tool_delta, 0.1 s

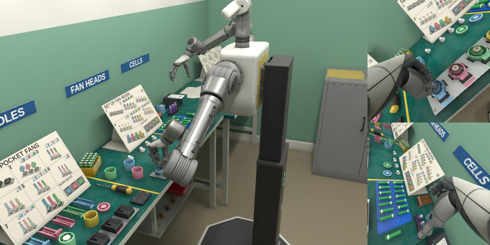R -39 575 2079, 0 100 0, -93 0 -38, 104, tips 9 -10 133, 25 112 135, 6 113 135, -11 113 131. L -144 793 1359, 0 100 0, 84 0 -55, 12, tips 16 -37 134, 26 -65 135, 7 -66 135, -11 -46 60. Base. Camera 863, -1 40 92, 100 4 0

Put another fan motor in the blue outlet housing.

R500500500t500500500i500500500m500500500r500500500 L500499507500499500488t500490497i499505498m500504498r500500500 B500500500
